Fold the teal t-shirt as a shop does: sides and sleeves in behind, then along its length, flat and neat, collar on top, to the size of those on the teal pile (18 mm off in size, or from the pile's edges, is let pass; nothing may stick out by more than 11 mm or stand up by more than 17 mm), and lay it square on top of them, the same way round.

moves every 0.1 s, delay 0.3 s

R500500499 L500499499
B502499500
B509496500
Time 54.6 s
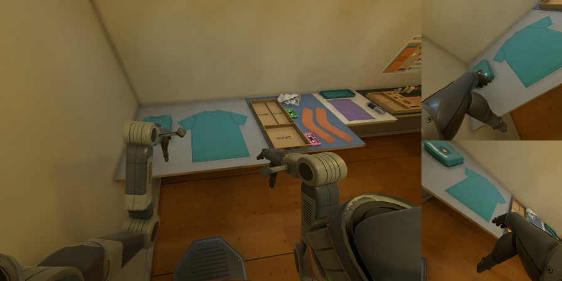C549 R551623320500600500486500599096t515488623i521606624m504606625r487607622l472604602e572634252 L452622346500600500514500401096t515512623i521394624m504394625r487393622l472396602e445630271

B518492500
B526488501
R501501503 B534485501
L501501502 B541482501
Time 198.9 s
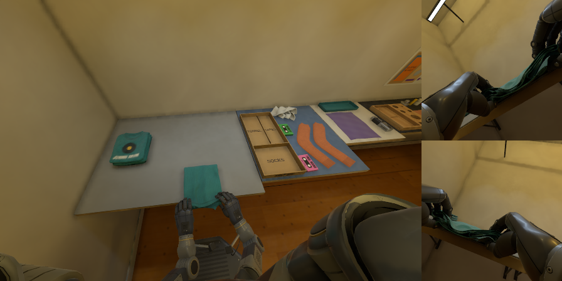C548 R508683313441544567493414551007t516537623i521558625m504558625r487555622l473556609e515625230 L471683308486551585507586449004t516461623i521442625m504441625r487447621l473445610e440630207

Lt501487495i500511496m500505498r500501500l500501500
hold
Le495501504
Le490502507
Le489502509
Le489502509
Le490502509
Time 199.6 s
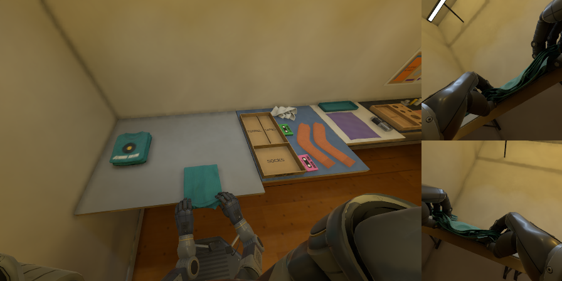C548 R508683313441544567493414551007t516537623i521558625m504558625r487555622l473556609e515625230 L471683308486551585507586449004t516461623i521442626m504442625r487448621l472446610e438631209

R500496499499500500500 L500497500499499500500
R500490500497500500500 L500491500497499500500
R500485500496500500500 L500486499496500500500e493494489
R501483500497500500500 L499482500497500500500
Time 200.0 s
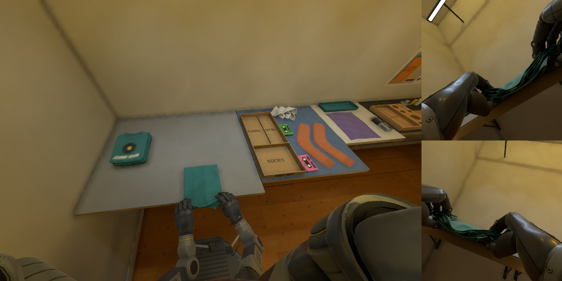C549 R508682313441545567493414551007t516537623i521558625m504558625r487555622l473556609e515625230 L472683308485552584507586449004t516461623i521442625m504442625r487448621l472446610e434631212

R501482500497500500500e483489498 L499481501497500499500
R501481501496500499500e480487500 L500480501496500499500
R500479502495500499500 L500479502495500500500
R500478502495500500500e486486495 L499478502495500500500
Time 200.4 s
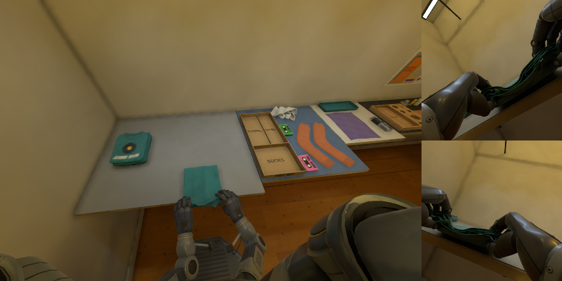C548 R508675313441549564493417556007t516537623i521558625m504558624r487554622l473556609e509620227 L471676308486556581508582444004t516461623i521443625m504442625r487448621l472446610e432629206

R500476503495500500500e485485497 L499476503495500499500
R500475506494500499500e484484499 L500475506493500499500
R499474509493500499500e485485500 L500474509492500499500
R499473511492500499500e488487498 L499473511492500499500
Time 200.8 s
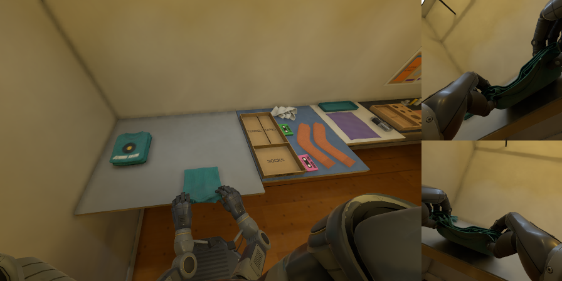C548 R508666314442555560492422562007t516537623i521558625m504558624r487554622l473556609e502614226 L471666309486563576508578437004t516461623i521443625m504442625r487448621l472446610e431625200

R499472513492500499500e488487501 L499472513492500499500
R499472514492501499500e490489503 L499473514492500499500
R499474515491500499500e493493501 L498473515492500499500
R498474516491500499500e496497502 L498473517491500499500e518508509
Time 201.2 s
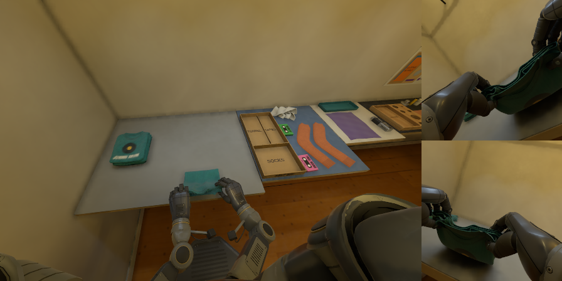C548 R507655319443563553490431571007t516537623i521558625m504558624r487554622l473556609e497608226 L471655314487573568510569428004t516461623i521443625m504442625r487448621l473446610e437623195

R498474518490500499500e498500505 L498474519490500499500e512514521
R498476519490500499500e499503509 L498476519490501499500
R498478519491500499500t500504499i500497499m500498500e499506513 L498479519490501499500
R498480519491501499500i500498499 L498481519490500499500
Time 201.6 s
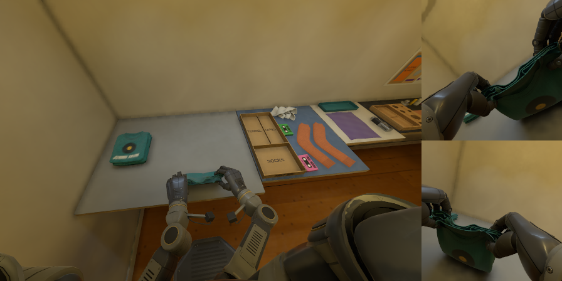C548 R506643326444571543489442581007t516537623i521558625m504558624r487554622l473556609e494606227 L469644321489581557512558419004t516461623i521443625m504442625r487448621l472446610e444626200

R498482518492501499500 L499483518491500499500
R499483517492500500500r500499500l500499500 L499484517492501499500
R499485516492500500500 L499485516492501499500
R499486515493500499500 L499486515492500499500
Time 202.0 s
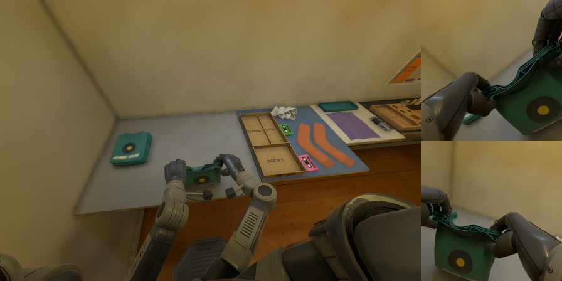C549 R505635334446577533488454588006t516537623i521558624m504558625r487554622l473556609e494609233 L468635329490589545512546412004t516461623i521443625m504442625r487448621l473446610e444635219

R499487512494500499500i500497500e506511519 L499487512493500499500
R499489508495500499500e509512514 L499488509495500500500
R499490506496500500500e506508513 L499489506496500500500
R500490505497500500500 L500490505497500499500
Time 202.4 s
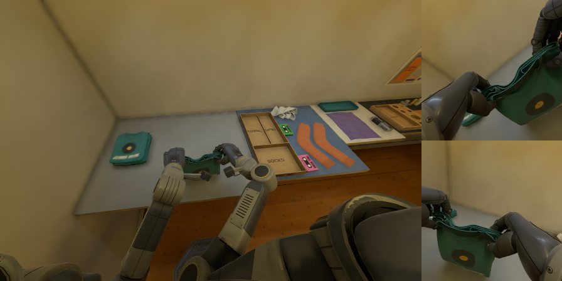C549 R505629340447581524488465593006t516537623i521558625m504557625r487554622l473555609e495613243 L468630335492594534512535407004t516461623i521443625m504442625r487448621l473446610e443637239

R500491504498500500500t500505499m500498500r500499500l500499500 L500491504497500499500
R499492503498500500500 L499492504497500500500
R500493503497500500500i499497499 L499493503497500500500
R501494502497500500500t500506499m500498499r500499500 L500494501497500500500
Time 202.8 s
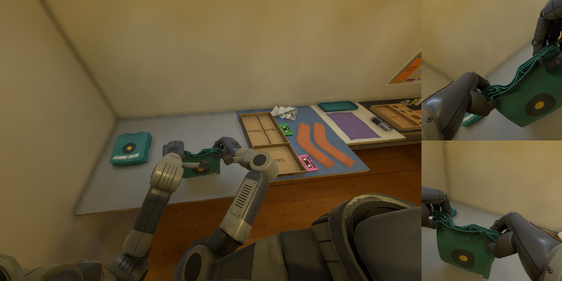C549 R504625343447583519487470595006t515536623i521557625m504557625r487553622l473555609e497615249 L467625338493595529512530405004t516461623i521443625m504442625r487448621l473446610e441636250

R501495500l500499500 L501495500
Ri500496499r500499500
Rm500497499r500499500
Rt500506498l500499500
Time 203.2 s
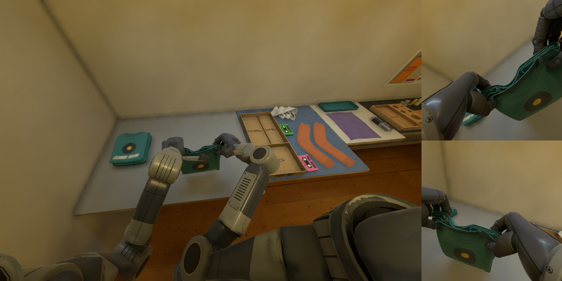C549 R504623344447583516488474596006t515537624i521557625m504557625r487553622l472554609e496615253 L467623339493597525512526404004t516461623i521443625m504442625r487448621l473446610e441635255

Rr500499500
Rt500507498
Ri500496499
hold
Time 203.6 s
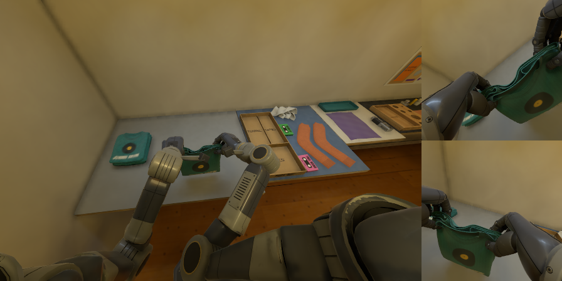C549 R504623344447583516488474596005t515536624i521557625m504556625r487552622l472553609e496615253 L467623339493596525512526404004t516461623i521443625m504442625r487448621l473446610e441635256

hold
Ri500495499r500499499
hold
R500499499500500499500m500497499
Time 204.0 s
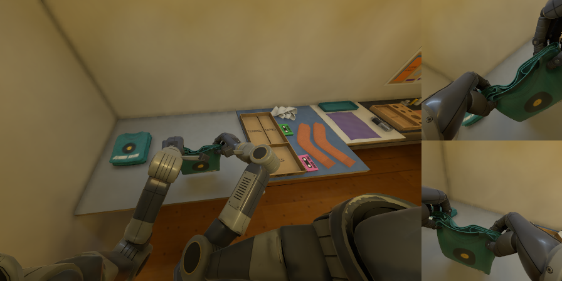C549 R504623344447583516488474596005t515536624i521557625m504556625r487552622l472553609e496615253 L467623339493596525512526404004t516461623i521443625m504442625r487448621l473446610e441635256

Rr500499500l500499500
R500500499500500500500t501508498
Rm501497499
hold
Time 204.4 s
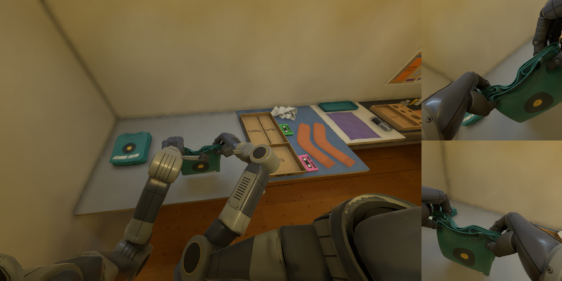C549 R504623344448584516487474596005t515536624i521556626m504556625r487551621l472553609e496615253 L467623339493596525512526404004t516461623i521443625m504442625r487448621l473446610e441635256

R501499499i499495498m500496499
Rr500499500
Rt500509497
hold
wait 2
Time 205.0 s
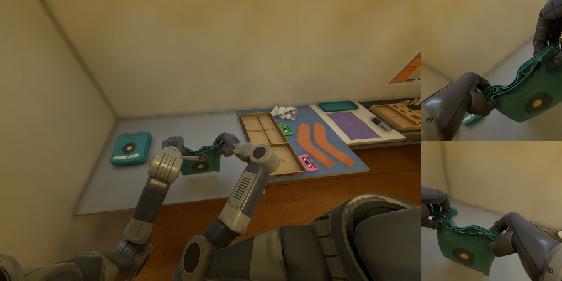C549 R504623344448584516487474596005t515536624i521556625m503555626r487550622l472552609e496615253 L467623339493596525512526404004t516461623i521443625m504442625r487448621l473446610e441635256

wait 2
R499500499501500500500 L499500499503500500500
R498500499502500501500 L497500499505500500500
R497499499503500501500 L497500498506500501500
R497499499504500500500 L497500499507500501500
R496500499504500500500 L497500499508500501500
R496500499504500501500 L496500499509500501500
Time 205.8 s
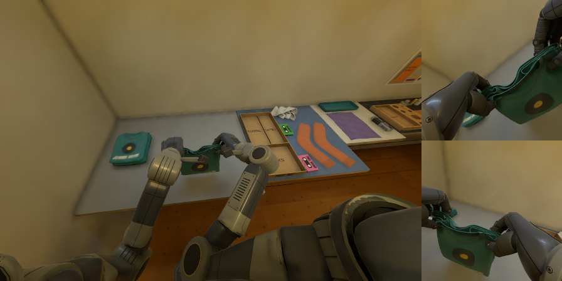C549 R503623344447583517488472595005t515536624i521556625m503555626r487550622l472552609e496615251 L466623339493595530512531406004t516461623i521443625m504442625r487448621l472446610e441636250

R496500500504500501500 L496500499509500501500
R496500500504500500500 L496500498509500501500
R496500499505500500500 L496500499510500501500
R495500499505500501500 L495501499510500502500
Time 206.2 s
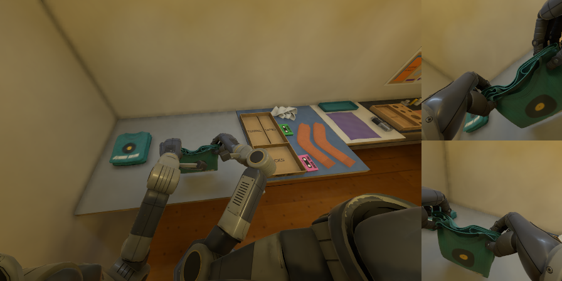C549 R501623345446581522488466593005t515536624i521556625m503555626r487550622l472552609e497615247 L464623340491591541512542410004t516461623i521443625m504442625r487448621l472446610e442637240

R495500500505500501500 L495501499510499502500
R495500500505501501500 L495501499511499501500
R495500500505500501500 L496501499511500501500
R496500500504500501500 L495501499510500501500
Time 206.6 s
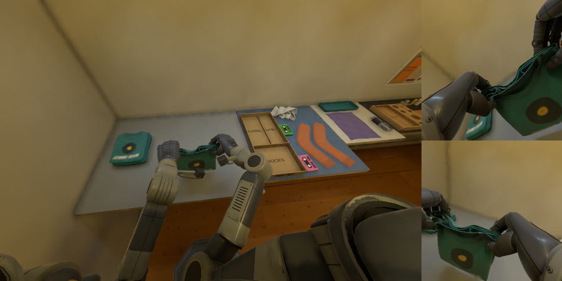C549 R499623345446579528488460591005t515536624i521556625m503555626r487550622l472552609e498616243 L462623340489584554511555417003t516461623i521443625m504442625r487448621l473446610e445637228

R496500500504500500500 L495500500510500501500
R495500500505500500500 L495500500510500501500
R496500499505500501500 L495501499510500501500
R496500499504500501500 L496501499510500502500
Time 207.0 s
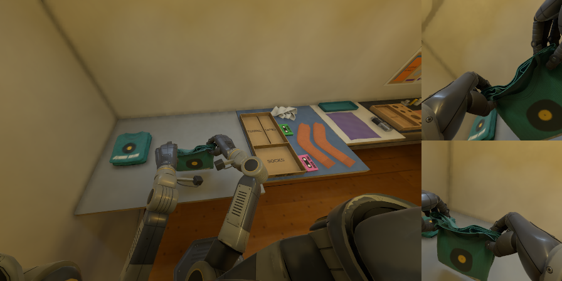C549 R497623346445577533489454588005t515536624i521557626m503555626r487550622l472552609e499616239 L460623341488574566510567427003t516461623i521443625m504442625r487448621l473446610e447634218

R496500500504500500500 L496500499510499502500
R496500500504500501500 L496500500509500501500e512496490
R497500500504500501500 L496500500508500501500
R497500499504500500500 L497500499507500501500
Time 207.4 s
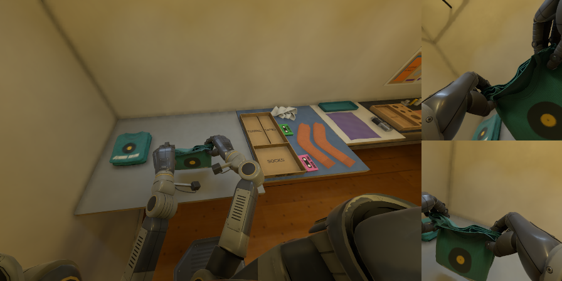C549 R495623346445574538489448585005t515536624i521557626m503555626r487550622l472552609e500616236 L457624341486563576508578438003t516460623i521442626m504442625r487448621l473446610e450632211

R497499499504500500500e500498495 L498501499506500501500
R497499499503500501500e499498497 L498500499506500501500e493500499
R498500499e500500498 L499499499504500500500
Re501501499 L500499499
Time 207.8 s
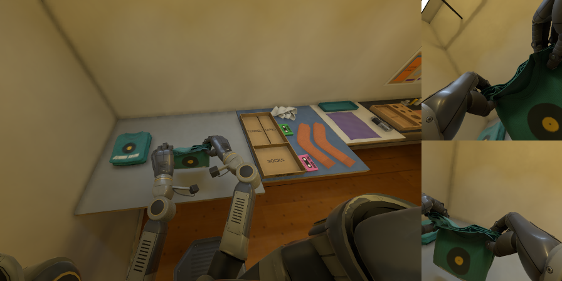C549 R493623347444571543489443581005t516536624i521557626m503556626r487550622l472552609e501617233 L456624342485554583507584446003t516460623i521442626m504442625r487448621l473446610e452631209

hold
R501499499
hold
hold
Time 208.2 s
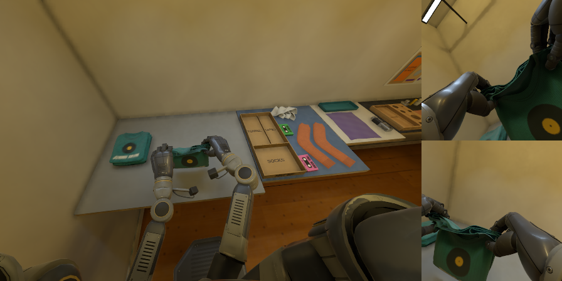C549 R492623347444570544489441580005t516536624i521557626m503556626r487550622l472552609e502617233 L455624342485550585507586450003t516460623i521442626m504442626r487448621l473446610e451631209

hold
R501498498 L500498498
hold
hold
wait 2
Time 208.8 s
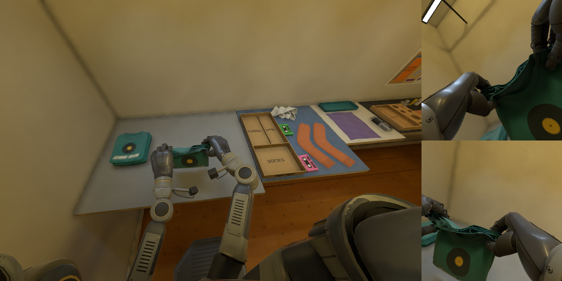C549 R492623347444570544489441580005t516536624i521557626m503556626r487550622l472552609e502616233 L455624342485550585507586450003t516460623i521442626m504442626r487448621l473446610e451631209

hold
Re508506498
Re523517495
Re534523494
Re538523496
Re537520499
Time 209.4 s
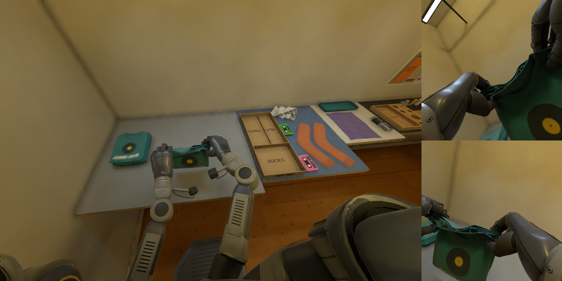C549 R492623347444570544490441580005t516536624i521557626m503556626r487550622l472552609e506620232 L455624342485550585507586450003t516460623i521442626m504442626r487448621l473446610e451631209

Re536517501 L501500499
Re535515502
Re533512504
Re530510504
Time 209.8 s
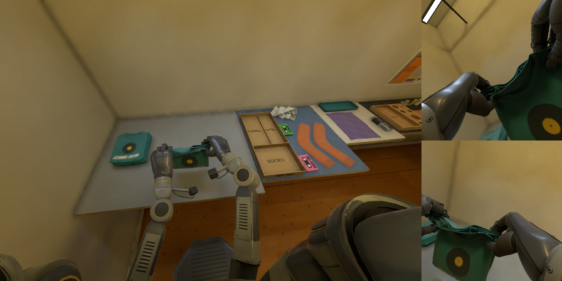C549 R492623347444570544489441580005t516536624i521557626m503556626r487550622l472552609e522629232 L455624342485550585507586450003t516460623i521442626m504442626r487448621l473446610e451631209

Re528508505
Re520505504
hold
hold
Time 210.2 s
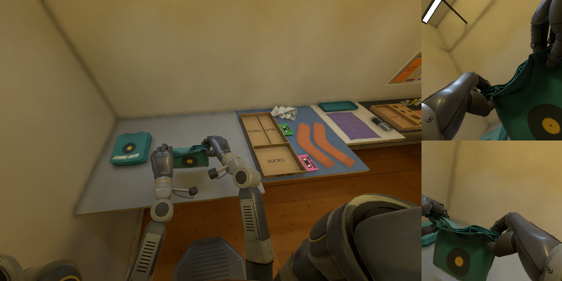C549 R492623347443570544490441580005t516536624i521557626m503556626r487550622l472552609e536634234 L455624342485550585507586450003t516460623i521442626m504442626r487448621l473446610e451631209

hold
hold
hold
hold
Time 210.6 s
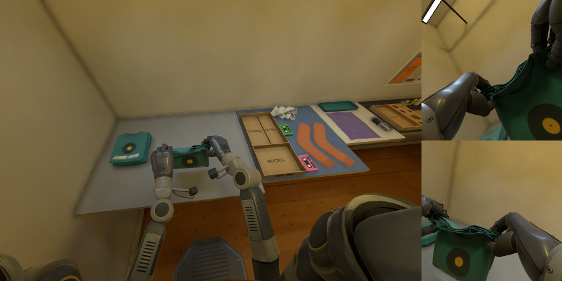C549 R492623347444570544490441580005t516536624i521557626m503556626r487550622l472552609e538634234 L455624342485550585507586450003t516460623i521442626m504442626r487448621l473446610e451631209

R500500502 L500499502
R499500506 L499500506
R499501508 L499501508
R498501508 L499501509
R498500508 L498500508
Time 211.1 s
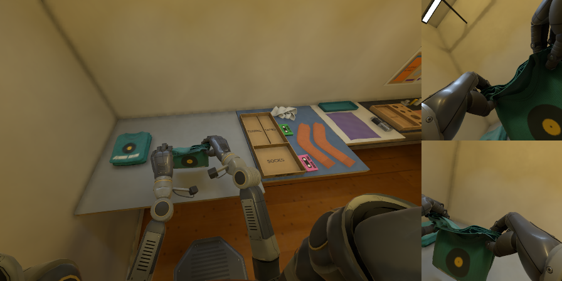C548 R492623349444570544490441580005t516536624i521557626m503556626r487550622l472552609e540635236 L455624343485550585507586450003t516460623i521442626m504442626r487448621l473446610e451632210

R499500508 L498500508
R499500507 L498500507
R498500507 L499500507
R498501506 L499500506
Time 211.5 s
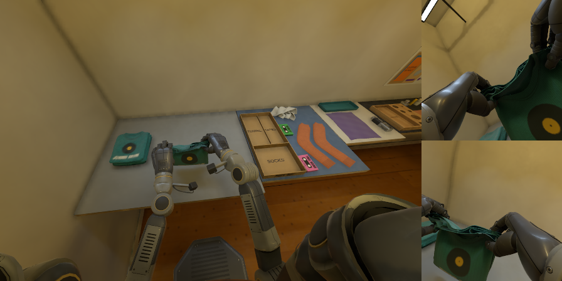C549 R491624352444570544489441580005t516536624i521557626m503556626r487550622l472552609e545636242 L454625347485550585507586450003t516460623i521442626m504442626r487448621l473446610e450633214

R498500505 L498501504
R498500502 L498500502
R498500500 L497499501
R496499498 L496499499
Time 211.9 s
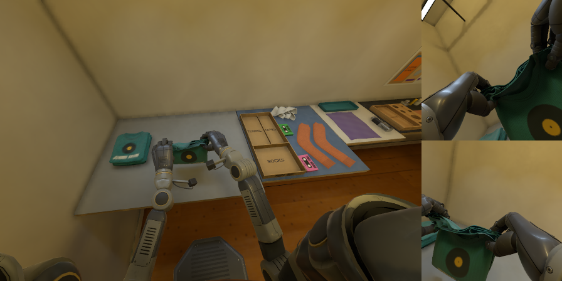C549 R490624356444570544490441580005t516536624i521557626m503556626r487550622l472552609e550637247 L453625350485550585507586450003t516460623i521442626m504442626r487448621l473446610e450634217

R494498497 L494499497
R491499496 L490499496
R488499496 L487499495499500500500
R485498495 L486498494
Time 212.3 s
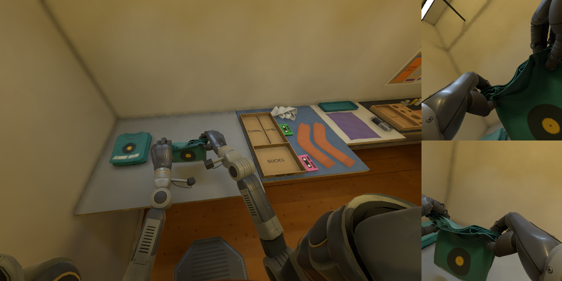C549 R488624356444570544490441580005t516536624i521557626m503556626r487550622l472552609e552637249 L451625351485550585507586450003t516460623i521442626m504442626r487448621l473446610e450634217

R483498494 L484498494
R482499493499500500500 L482499494
R481500492 L480499493
R480499493 L480499493499500500500
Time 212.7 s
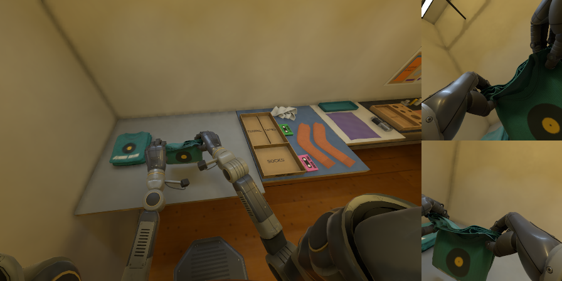C549 R482624354444570544490441580005t516536624i521557626m503556626r487550622l472552609e555637253 L445625349485551585507586449003t516460623i521442626m504442626r487448621l473446610e452633215

R480499493 L480498492
R481498492500500500500 L480498492
R482498492 L482499493
R483499492 L483499493500500500500
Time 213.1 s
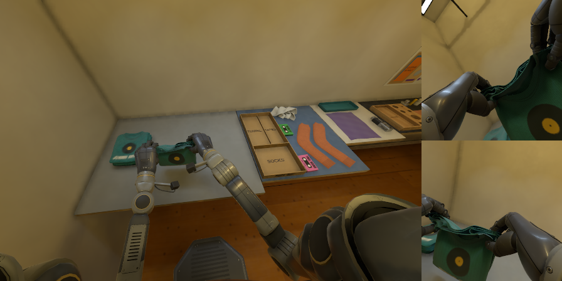C549 R473624351444570543489442581005t516536624i521557626m503556626r487550622l472552609e557637259 L436624346485552584507585448003t516460623i521442626m504442626r487448621l473446610e451633213

R485499493 L485499493499500500500
R490499495499500500500 L490500494498500500500
R495499497498500500500 L495500496497500499500e526502506
R497500497498500500500 L496498498496500499500e532502510
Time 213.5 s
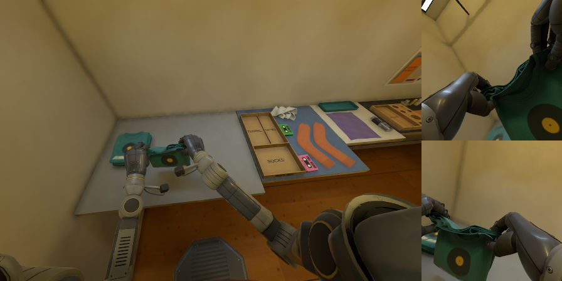C549 R465624348444571543489442581005t516536624i521557626m503556626r487550622l472552609e557636265 L429624343486553584507585447003t516460623i521442626m504442626r487448621l473446610e445632210

R497499497 L495496498496500500500e523501511
R496499497498500499500 L496498498496500500500e514501508
R492500496497500499500 L493499496494500499500
R490499495497500500500 L490498495492500499500
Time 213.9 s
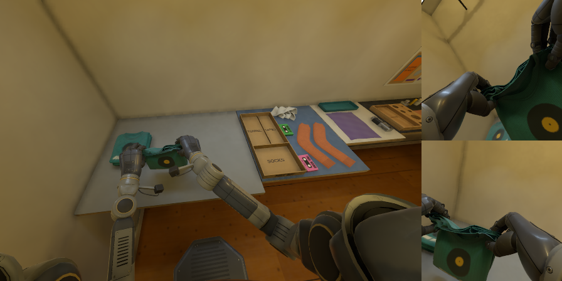C549 R463624347444572541489444582005t516536624i521557626m503556626r487550622l472552609e557635268 L426624342486558580507582443003t516460623i521442626m504442626r487448621l473446610e455632213

R490499494496500500500 L489498495491500499500
R490499494496500499500 L490498495490500499500
R490499494496500499500e497494518 L490498495490500499500
R491499494496500500500 L490499495491500499500
